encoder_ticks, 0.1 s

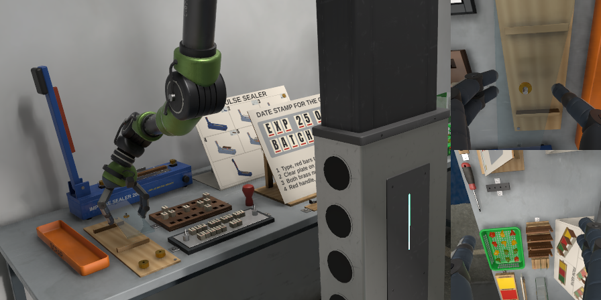R joints 42 64 22 -28 -115 -47, 529 -683 361, 0 0 -100, 100 0 0, 126, tips 0 -75 146, 12 74 147, -12 74 147. L joints -2 9 65 -42 -74 -85, 511 276 62, 0 0 -100, 15 99 0, 67, tips 0 42 145, 12 -42 146, -12 -42 147. Torso joints 841. Base. Camera -760 778 605, 80 -53 -28, -57 -82 -9
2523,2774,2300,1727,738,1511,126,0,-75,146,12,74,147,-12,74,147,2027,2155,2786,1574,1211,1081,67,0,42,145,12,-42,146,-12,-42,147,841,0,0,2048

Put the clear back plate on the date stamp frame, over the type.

2523,2775,2298,1728,739,1512,126,0,-75,146,12,74,147,-12,74,147,1947,2044,2931,1580,1280,950,52,0,27,143,12,-30,145,-12,-31,146,841,0,0,2048
